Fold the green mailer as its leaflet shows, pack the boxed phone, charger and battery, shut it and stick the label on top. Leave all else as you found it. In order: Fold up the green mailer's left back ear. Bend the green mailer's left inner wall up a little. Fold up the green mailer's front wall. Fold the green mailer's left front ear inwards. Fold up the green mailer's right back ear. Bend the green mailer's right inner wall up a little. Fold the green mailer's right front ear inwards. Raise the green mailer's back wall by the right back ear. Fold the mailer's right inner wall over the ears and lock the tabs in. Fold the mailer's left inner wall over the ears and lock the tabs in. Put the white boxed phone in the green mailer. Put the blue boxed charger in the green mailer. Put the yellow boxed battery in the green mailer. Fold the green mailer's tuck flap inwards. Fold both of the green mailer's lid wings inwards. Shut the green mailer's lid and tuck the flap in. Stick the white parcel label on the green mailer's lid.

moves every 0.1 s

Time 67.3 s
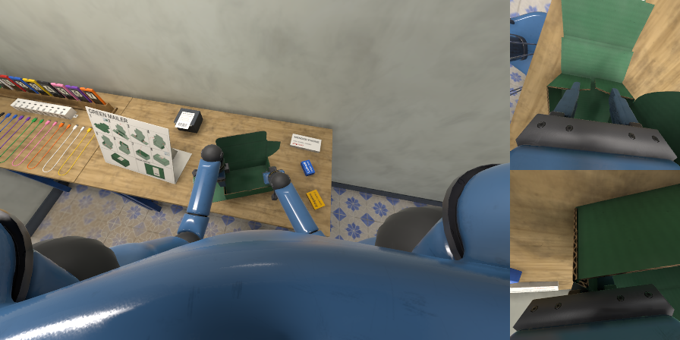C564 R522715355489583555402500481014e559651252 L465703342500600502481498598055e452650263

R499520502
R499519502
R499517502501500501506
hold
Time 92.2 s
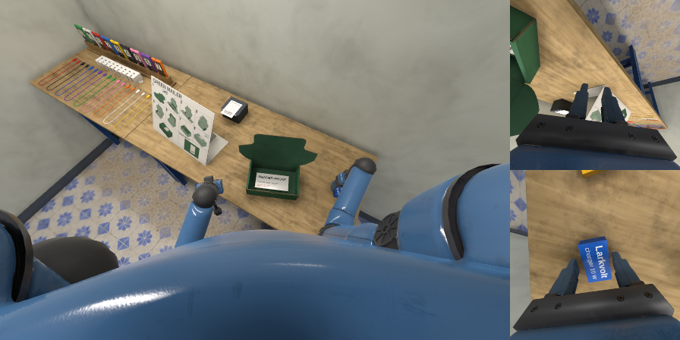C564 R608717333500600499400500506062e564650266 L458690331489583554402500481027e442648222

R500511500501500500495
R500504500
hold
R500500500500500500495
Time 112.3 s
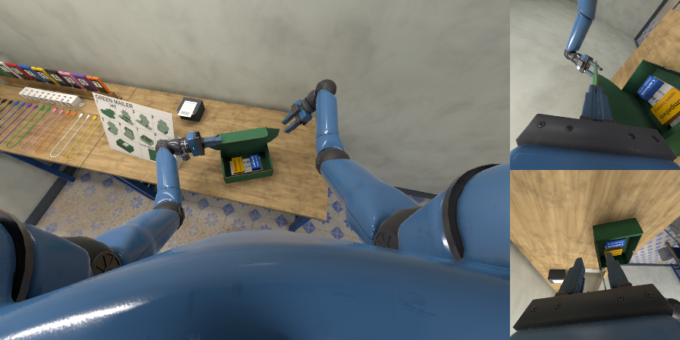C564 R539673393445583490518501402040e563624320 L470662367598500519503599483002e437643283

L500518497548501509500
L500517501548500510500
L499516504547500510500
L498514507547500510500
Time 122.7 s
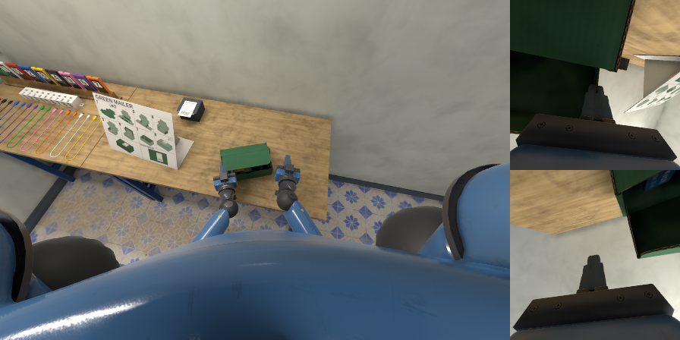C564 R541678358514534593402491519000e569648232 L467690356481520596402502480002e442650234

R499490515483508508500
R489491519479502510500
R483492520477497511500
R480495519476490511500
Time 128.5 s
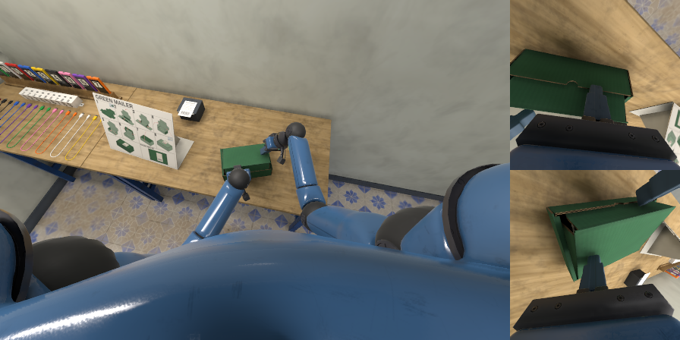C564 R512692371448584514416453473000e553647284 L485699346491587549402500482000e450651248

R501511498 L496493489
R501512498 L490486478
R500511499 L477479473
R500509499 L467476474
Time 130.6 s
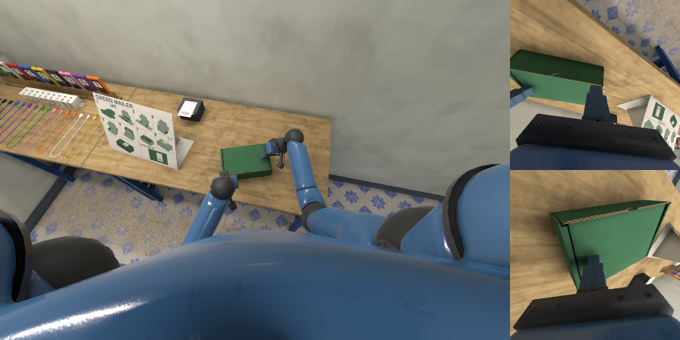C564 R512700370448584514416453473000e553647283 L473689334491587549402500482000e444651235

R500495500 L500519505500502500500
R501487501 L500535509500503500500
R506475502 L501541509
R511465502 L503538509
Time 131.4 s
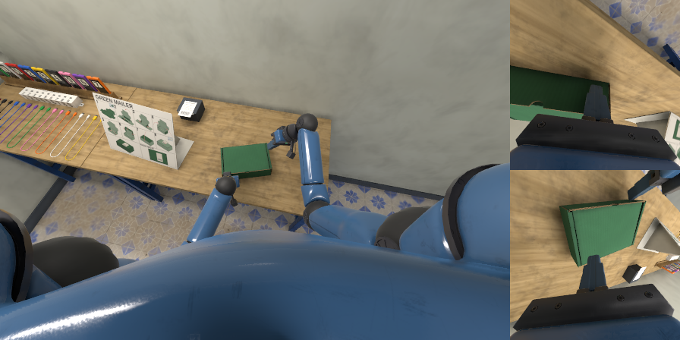C564 R521679371448584514416453473000e555646285 L472711345493587549401500487000e447651241

R505492502 L488499529500506500500
L487499535501505500500
L488500535500505500500
L491500532500506500500
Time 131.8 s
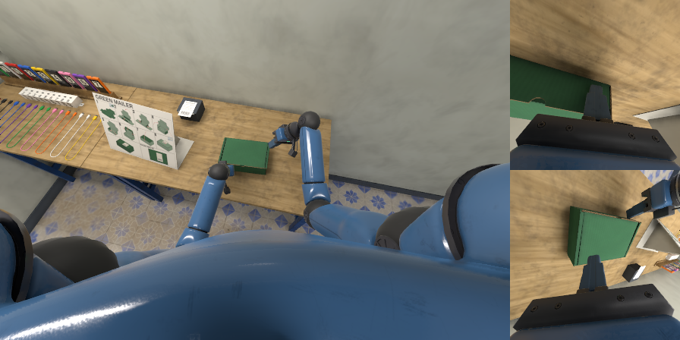C564 R522678372448584514416453473000e555646286 L467711359498587550400500496000e451651251

L493499530500506500500
L494499529500505500500
L495499530500505500500
L496500530500505500500
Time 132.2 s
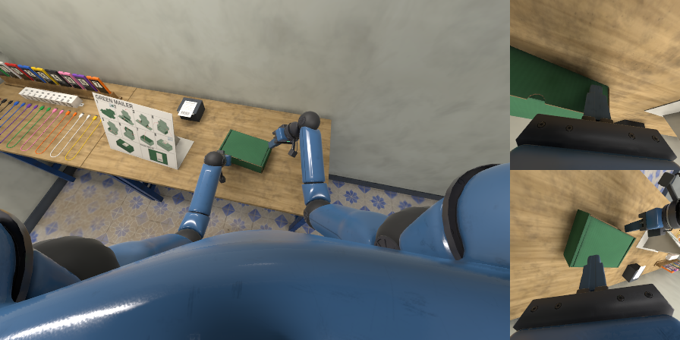C564 R521678372448584514416453473000e555646286 L465710373502587549400500504000e452650264

L498500531501505500500
L499499531501505500500
L500499530500506500500
L501499528500505500500
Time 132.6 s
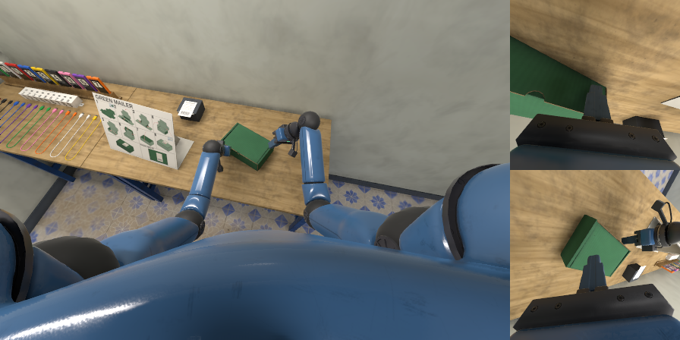C564 R521678372448584514416453473000e555646286 L464710386506587549401500513000e453646277

L500498518500503500500
L499496507
R500500499 L495488492500498500500
L490477479500496500500
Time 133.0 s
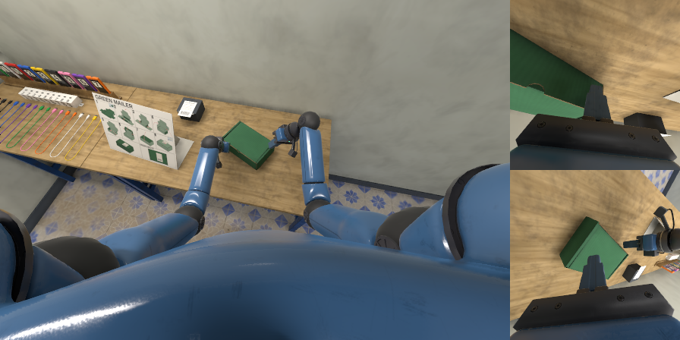C564 R521678371448584514416453473000e555646285 L463707386506587549401500513000e452645280

L484463475500493500500
L479450477500489500500
L476446481500487500500
L476448485500487500500
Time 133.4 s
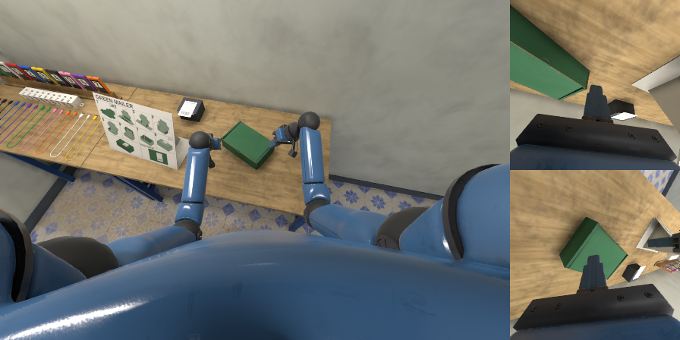C564 R521678372448584514416453473000e555646286 L454685378499586550400500497000e451648270

L481456491500488500500
L486468495500490500500
L493482498
L498494499499498501500
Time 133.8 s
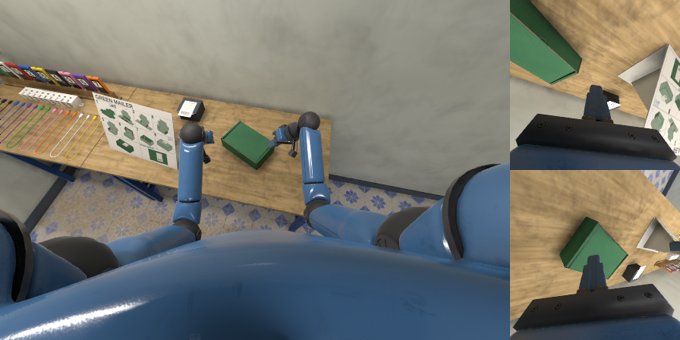C564 R521678371448584514416453473000e555646285 L449674375493586550401500485000e450648270

hold
L500500500500500500500
hold
B500500499
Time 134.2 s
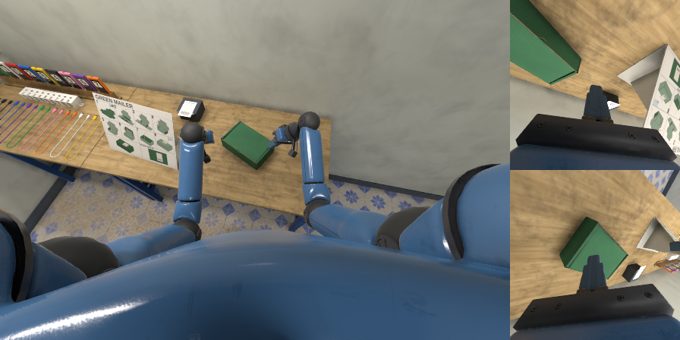C564 R521678371448584514416453473000e555646285 L449674375492587549401500485000e450648271

B504504492
B510510478
B518517462
B525522449
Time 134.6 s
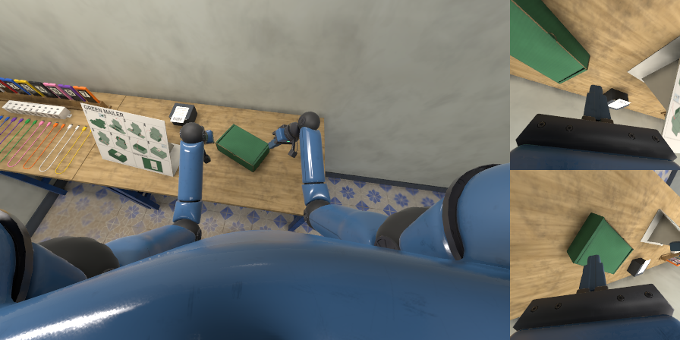C564 R521678372448584514416453473000e555646287 L448673376492586550401500485000e450648270

B530526439
B532528434
B533528432
B532527434
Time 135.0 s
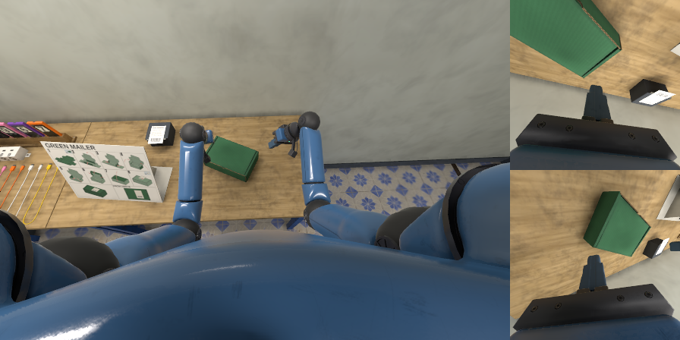C564 R522678371448585514416453473000e557646285 L449674375493587549401500485000e452648267

B528524441
B522520451
B516515464
B510509479
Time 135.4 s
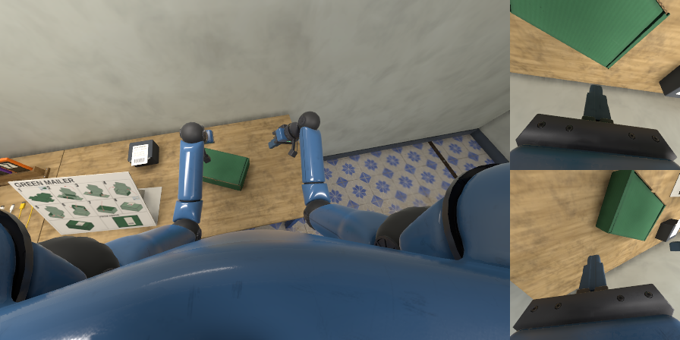C564 R522678371448585514416453473000e556646284 L449674375493587549401500485000e451648269

hold
hold
hold
hold
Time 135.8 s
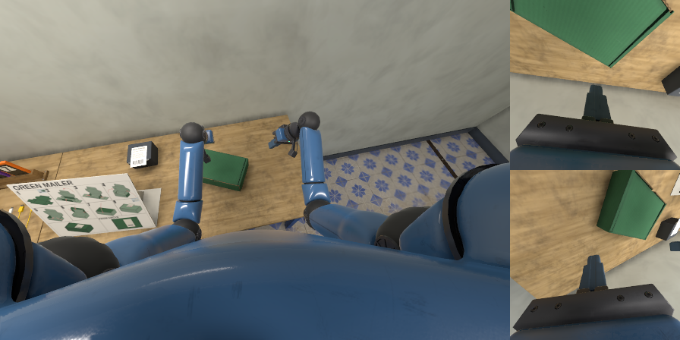C564 R521678372448584514416453473000e555646286 L449673376492587549401500485000e450648271

hold
hold
hold
hold
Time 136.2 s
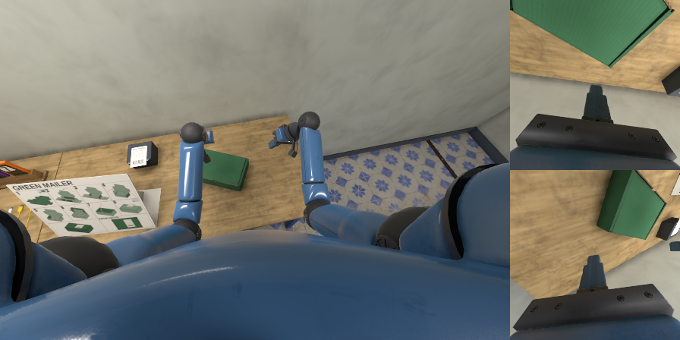C564 R522678371448585514416453473000e556646285 L449674375493587549401500485000e451648270

hold
R485499495500505497500 L486503495507495495500
R467500492500510494528 L471507492515490488500
R454500489500515490500 L462509489520485483500
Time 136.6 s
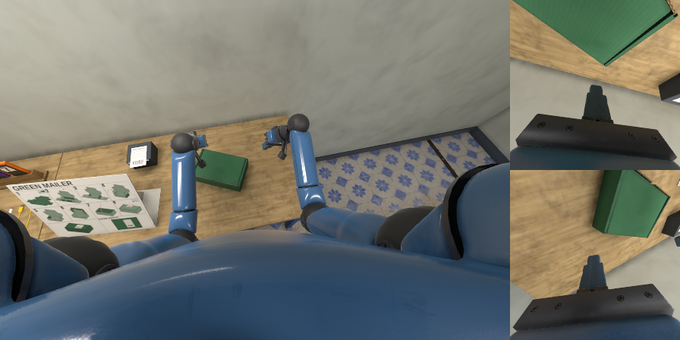C564 R512678369456588519411459482000e552647283 L440676373497579561404514476000e448650263

R447500487501520488500 L459509488524481479534
R444501487501522487500 L460509488525479478500
R447502488501521487500 L464509489524478478500
R457504491501517491500 L467508490523477479500
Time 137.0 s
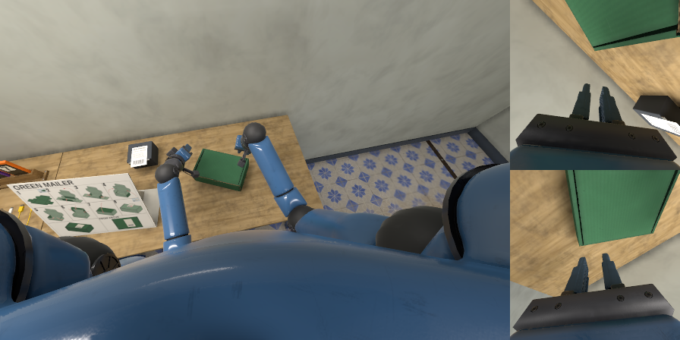C564 R489679364481593530403477511028e542646281 L424680369495553584427556461028e450652245

R469506493500511494500 L468508491523477479500
R484504496500505497500 L468508491523477479500
R495501499500502500500 L467509489523475480500
R500500499 L466509488523474481500
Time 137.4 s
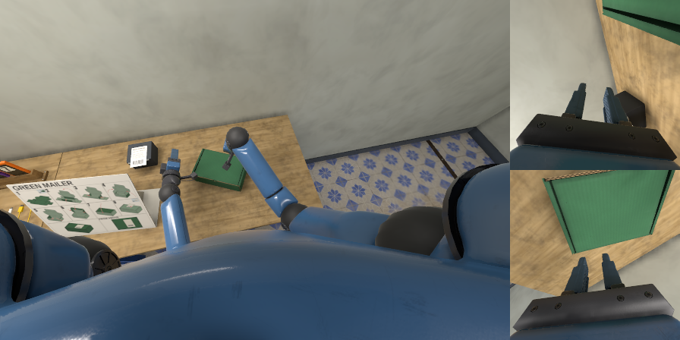C564 R482681363487594532404481519028e536645282 L409684364475526593464587466034e453651237

L465508489523474483500
L462509488522473484500
L459512486521471485500
L453515483517471488500
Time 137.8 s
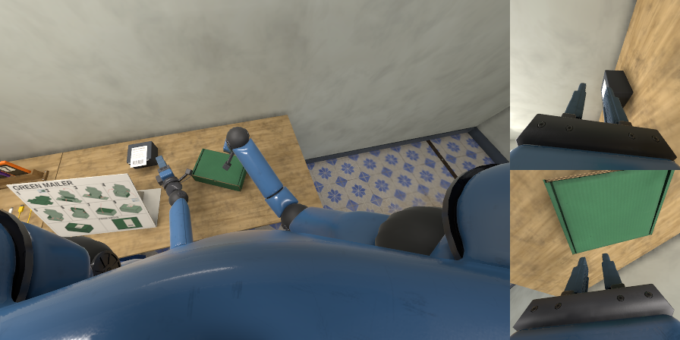C564 R482680363487594532404480519028e536645282 L392689358441507581497599489034e451651241

L451515481512474492500
L459513481505481495500
L470510484500489498500
L484505492
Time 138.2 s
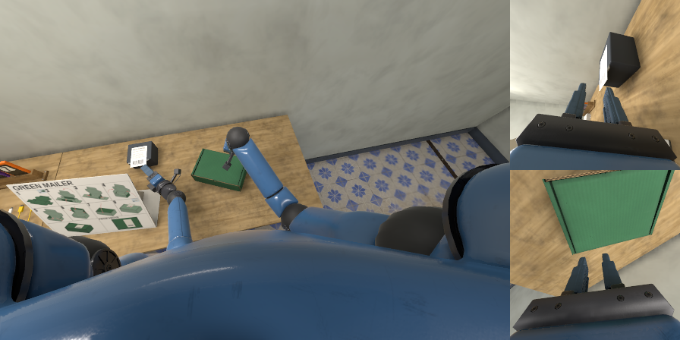C564 R482681362487594531404480519028e537645282 L375694350424507564505600496034e449651248

hold
L500499501
hold
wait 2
L496506502501499501496
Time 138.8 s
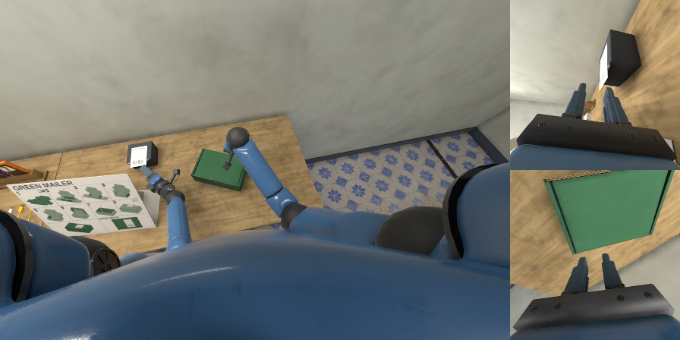C564 R482681362487594531404480519028e536645282 L375694350424507564505600496034e448651248

L491513505502499502500
L485514510503500504500
L480512513503500504500
L480506513
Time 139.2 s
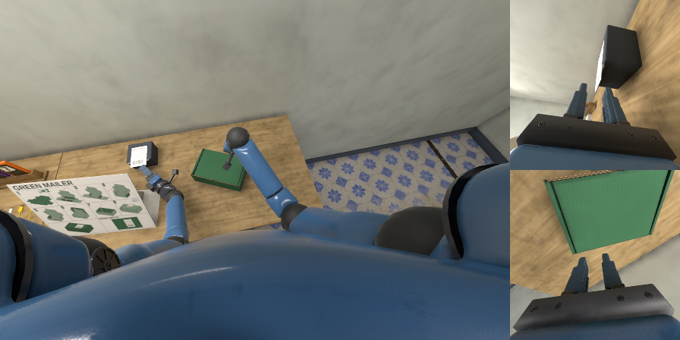C564 R482680363487594532404480518028e536645282 L369700354423500564500600500030e442650260

L483502513500500500500
L485500512
L486499511500500500470
L492499507
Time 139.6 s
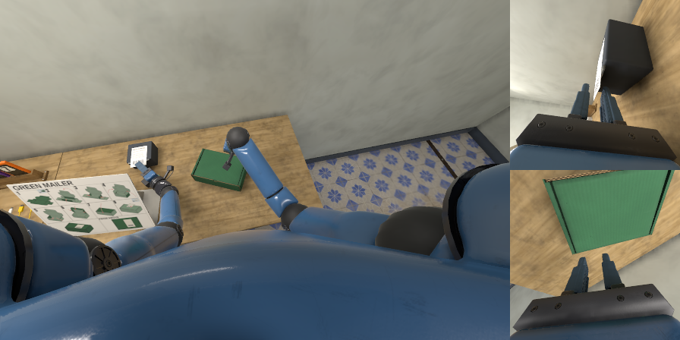C564 R482680363487594532404480518028e536645282 L362700360423499564500600500016e436647270

L497500502
hold
hold
L500499500
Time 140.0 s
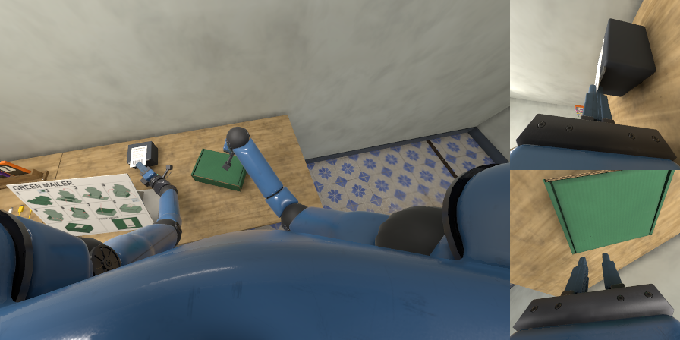C564 R482680362487594531404480518028e536645282 L361700360423500564500600500000e435647270

hold
hold
L501497495
L503493491
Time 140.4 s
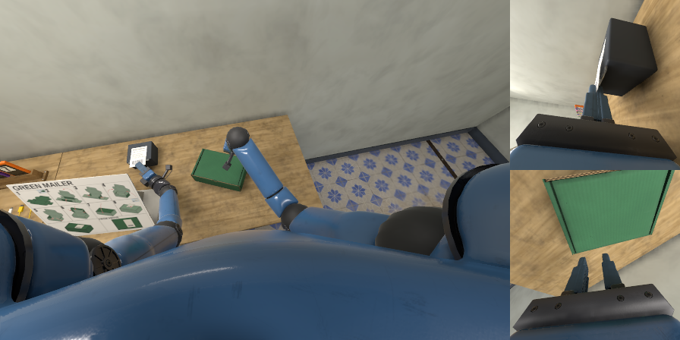C564 R482681362487594531404481519028e537645282 L361700359423500564500600500000e436647269

L512488488
L522481489501500501500
L534473492504502503500
L543467496508504504500
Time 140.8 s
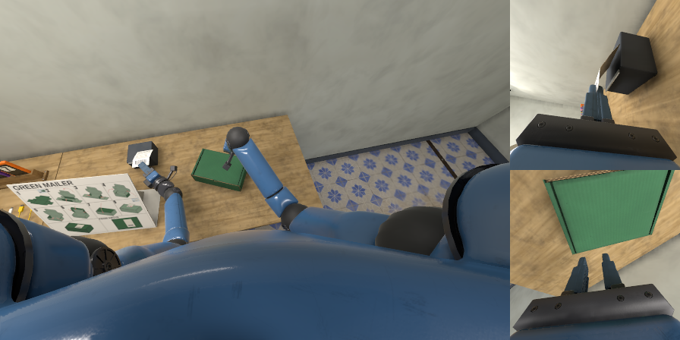C564 R482680363487594532404480518028e536645282 L373690355425496565498600504000e444651256

L551472497508505504500
L557480497506506503500
L560486497504506502500
L562490497503507501500
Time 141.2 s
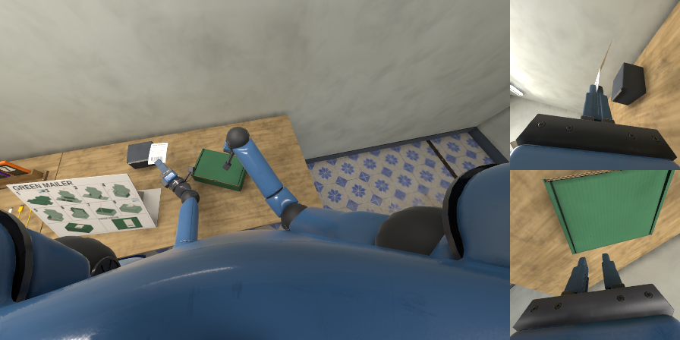C564 R482681362487594531404480519028e536645282 L398682353431488571496599512000e450651243

L562493496502508500500
L562495496500508500500
L563497496499508499500
L563499496499509499500
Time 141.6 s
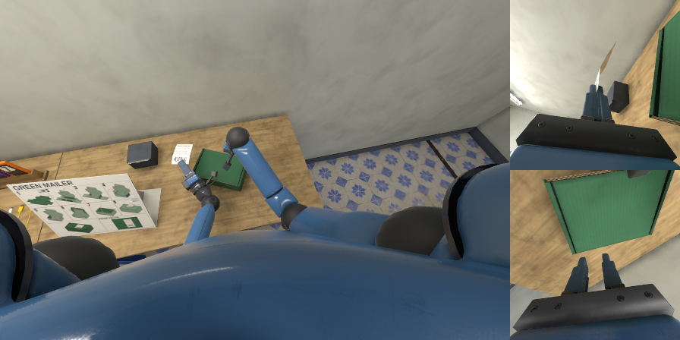C564 R482680363487594532404480519028e536645282 L425680351439489579499599512000e448651235

L562501495498510499500
L562502494497510499500
L562505492496511499500
L560509490495511500500
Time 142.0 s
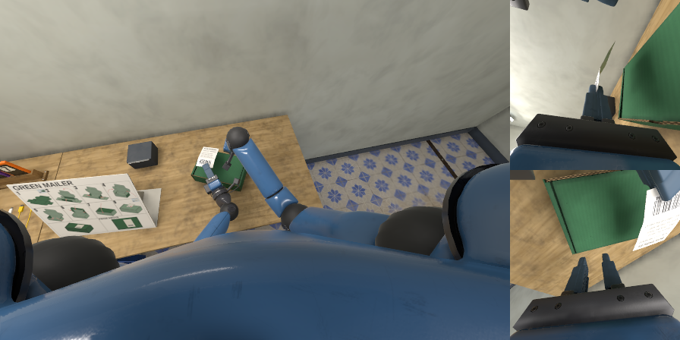C564 R482680362487594531404480519028e536645282 L452682348452495588502600507000e443651235

L547513489494510501500
L531515489494507502500
L515510493497504502500
hold
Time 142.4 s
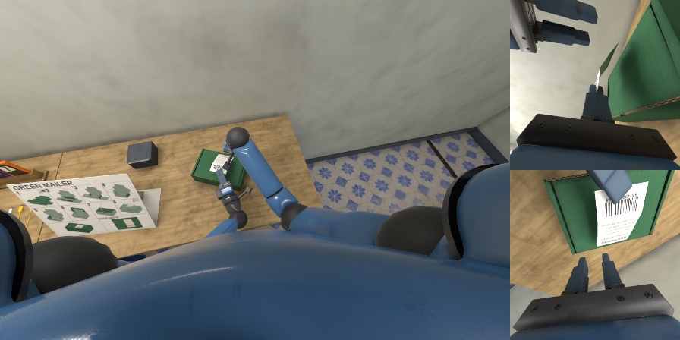C564 R482680362487594531404480518028e536645282 L464686344460499592500600500000e441651236

L500500500
hold
R499501500499500499500 L500502500
R491508502498500497500 L500512500
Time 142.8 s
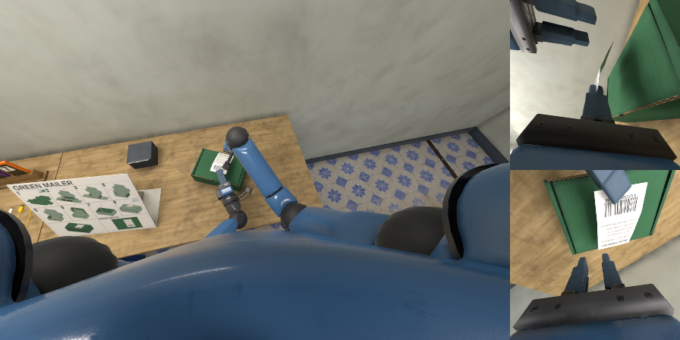C564 R482681363488594531403482519028e536645282 L464688344460499592499600501000e441651236

R482516504496501496500 L499521499499500500500
R476523505493503493500 L499521500493500501500
R475528505492503491500 L499516500488500502500
R479529504493503492500 L499508500491500502500
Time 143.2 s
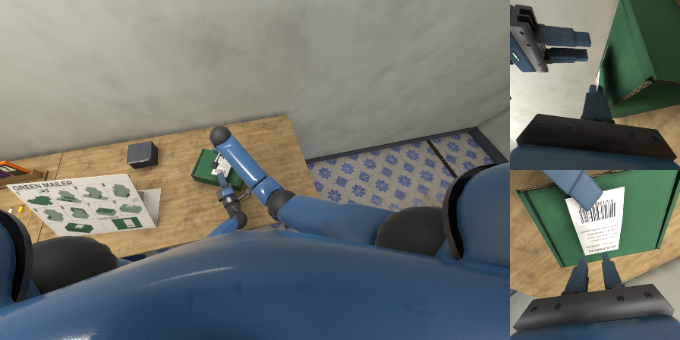C564 R472692365500598521403495523028e526638291 L463696344460509591497599489000e442651237

R485527502494502494500
R493518500497501497500
R499510498
R501508498
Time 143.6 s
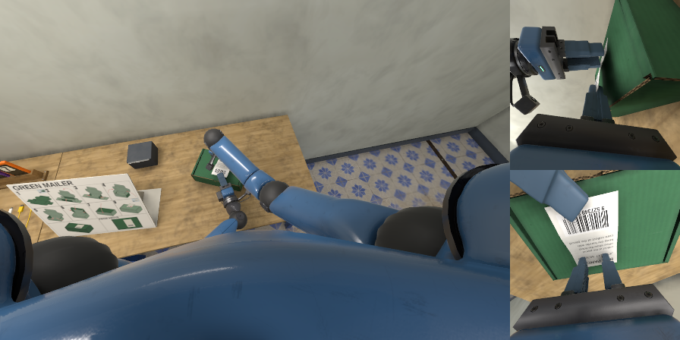C564 R469700365504598517403500525028e520633296 L463696344460510591497599488000e442651237

R500507499 L501500500500500500512
R500504499
R500503500
hold
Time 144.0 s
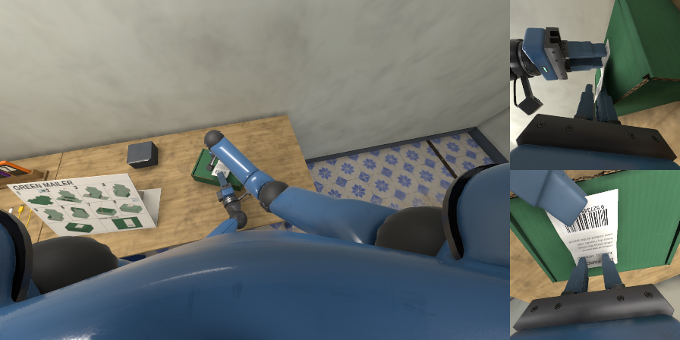C564 R469701365504598517403500525028e519633296 L463696344460509591497599488012e442651238

hold
L500500500
hold
hold
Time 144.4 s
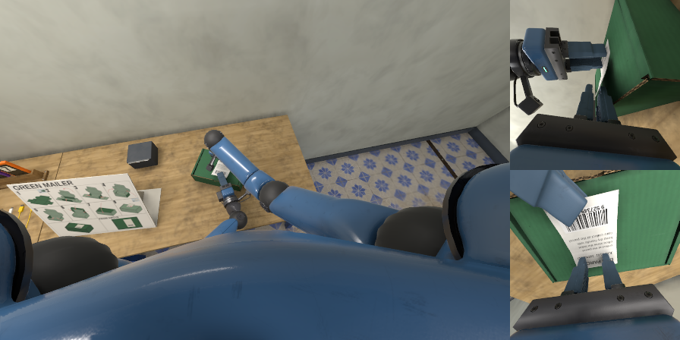C564 R469701365504598517403500525028e519633296 L463696344460509591497599488012e442651238

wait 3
L499500501
L498500501
hold
hold
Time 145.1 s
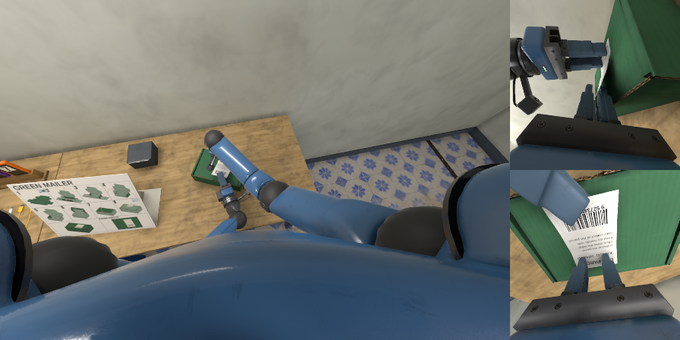C564 R469701365504598517403500525028e519633296 L463696344460509591497599488012e442651237

hold
L499499495
L497499489
L495498484502500499500
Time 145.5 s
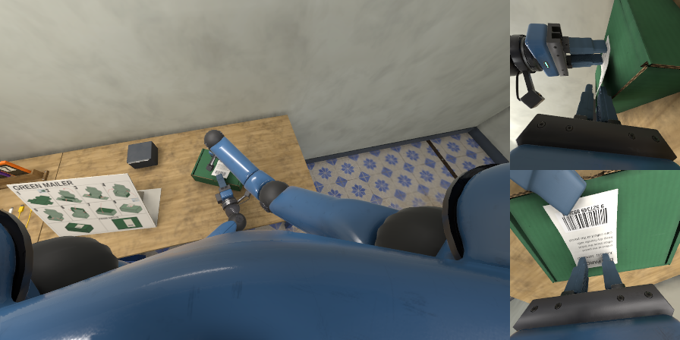C564 R469701365504598517403500525028e519633296 L462695341460509591497599489012e440650236

R500502500 L493496483504500499518
R500496500 L484495487
R499490497499500500500 L471494492
R495492484496500501500 L458495492
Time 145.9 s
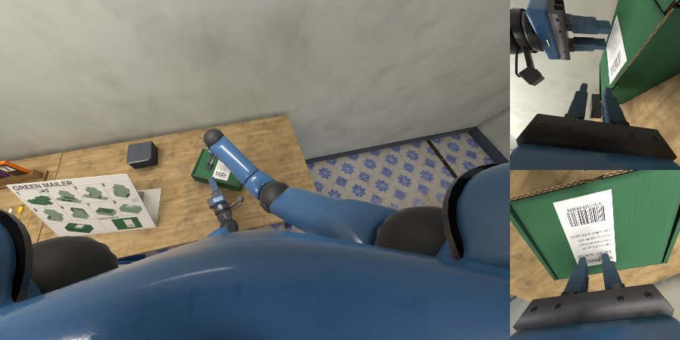C564 R468698363504599516403500525028e520633295 L453693335460507591498600491030e435649228

R493498470493500502500 L449497490
R495503475494500502500 L450497490
R498506490 L457497493
R500508498499500500500 L461498496
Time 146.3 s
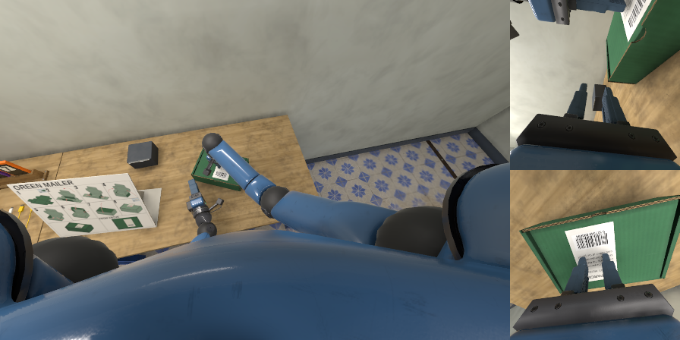C564 R466700356502600509403500525028e521635293 L432692332460507591498600492030e441645214

R500510501 L464499498
R500510501 L468499500
R500508501 L479500500
hold
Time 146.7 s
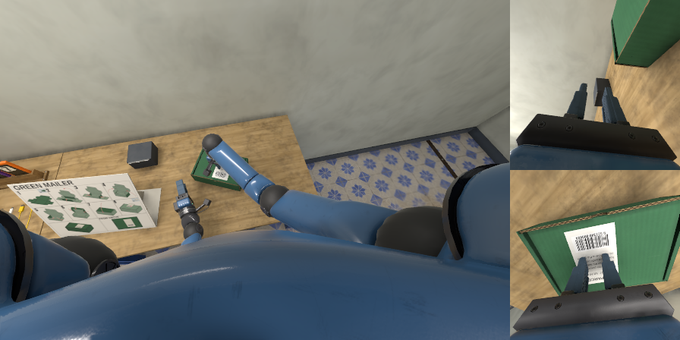C564 R466701356502600509403500525028e519634294 L420692332460507591498600492030e454645212

hold
hold
R501501501
R501492502
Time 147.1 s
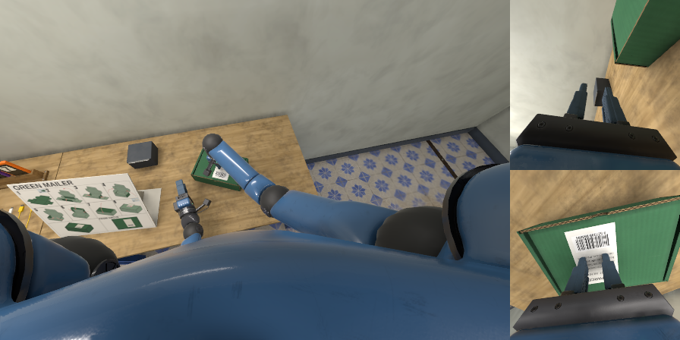C564 R466701355502600508403500525028e520634293 L421692332460507591498600492030e455645212

R504489515501500500500
R508491530502500500500
R507500525
R503507511
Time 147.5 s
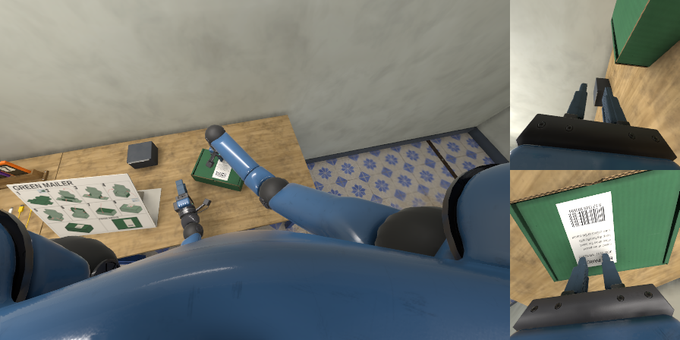C564 R469699364502600510403500525028e519631298 L421692332460507591498600492030e455645211

R501511502
R499510500
R499507499
hold
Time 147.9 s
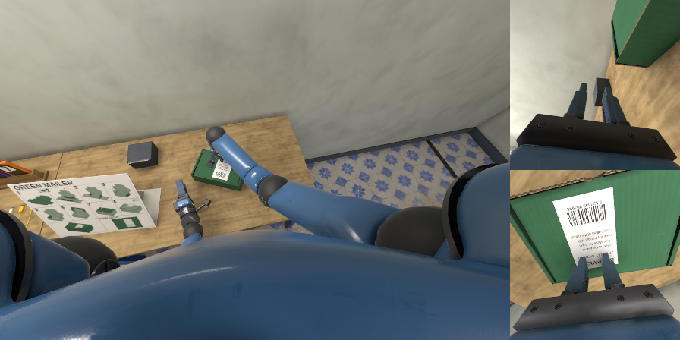C564 R468701366502599510403500525028e518630300 L421691332460506591498600492030e454645212

R500500499
R499491498
R495489485
R492495468499500500500 L500499499
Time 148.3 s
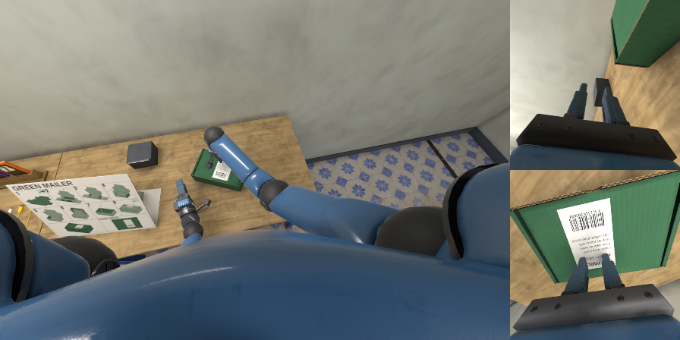C564 R468698360502600509403500525028e520632296 L421692331460507591498600491030e455645211

R491500458498500500500
R490501458498500501500
R493505472
R497510490499500500500
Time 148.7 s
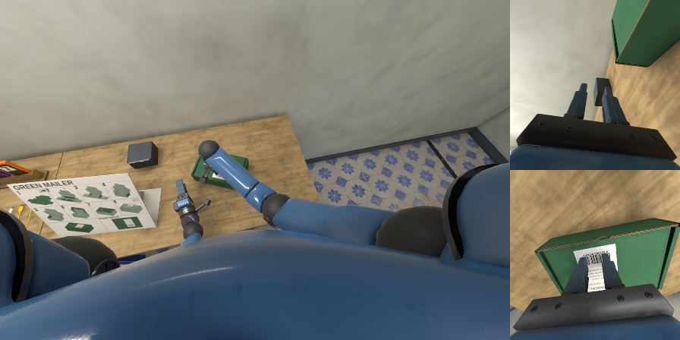C564 R464700346502600508403500525028e522638288 L421691332460507591498600492030e455645212

R499512500
R500511502
R501508501
hold
